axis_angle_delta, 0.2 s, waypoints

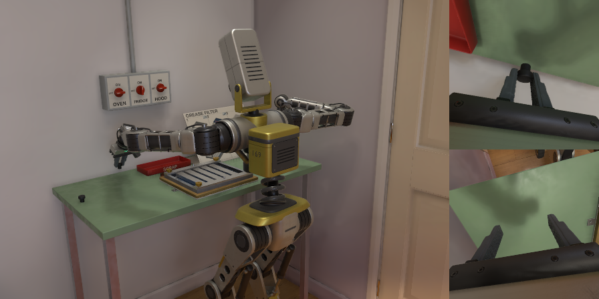R 248 -379 127, 0 0 -100, 2 100 0, 80. L 704 256 64, 53 3 -85, -5 100 0, 24. Base. Camera -1091 1067 652, 75 -61 -27, -64 -77 -3

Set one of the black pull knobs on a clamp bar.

right position: 0.0 0.0 0.0
left position: -2.3 -2.8 2.8; rotation: 0.36 0.93 0.05 0.1; gripper: 1.5
base: 0.0 0.0 0.0
